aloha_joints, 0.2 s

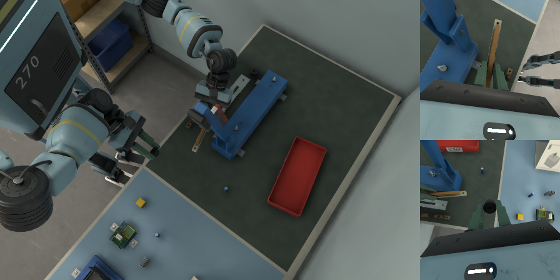R joints 104 21 -120 125 -142 88 -70, 428 -98 176, 69 -12 -71, 2 -98 18, 26. L joints 61 25 -57 68 -93 71 -66, 528 90 84, -3 -61 -79, -100 6 -1, 15. Torso joints 510. Base. Camera 728 -340 1055, -16 35 -92, 94 34 -4
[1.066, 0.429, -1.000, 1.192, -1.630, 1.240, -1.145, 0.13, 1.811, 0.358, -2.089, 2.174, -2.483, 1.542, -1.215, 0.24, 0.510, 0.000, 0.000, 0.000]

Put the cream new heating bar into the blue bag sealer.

[1.066, 0.429, -1.000, 1.191, -1.629, 1.240, -1.146, 0.00, 1.811, 0.359, -2.089, 2.173, -2.483, 1.542, -1.215, 0.00, 0.510, 0.006, 0.035, -0.026]
